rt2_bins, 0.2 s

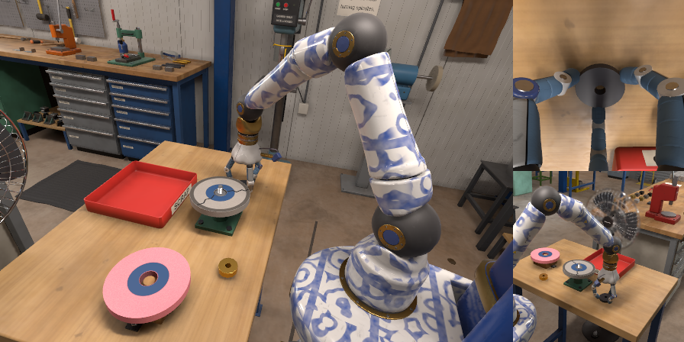R 466 -197 14, 0 0 -100, 36 93 0, 51, tips 0 -32 146, 30 17 146, -29 17 145. Base. Camera 192 469 503, 29 -80 -52, -92 -38 8

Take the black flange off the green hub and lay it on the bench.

0 128 128 129 128 128 128 162 128 118 130 142 136 132 114 134 132 128 128 128
